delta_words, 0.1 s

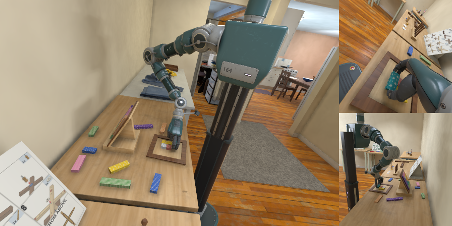R 120 537 712, 0 100 1, -11 1 -99, 55, tips 15 12 124, 24 82 125, 6 82 125, -10 43 56, -22 42 51. Base. Camera 577, 7 44 89, 99 -16 0

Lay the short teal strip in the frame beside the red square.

R left 1 down 10 close 15t500512499i500495500m500494499r500500500l500500500 B500500500
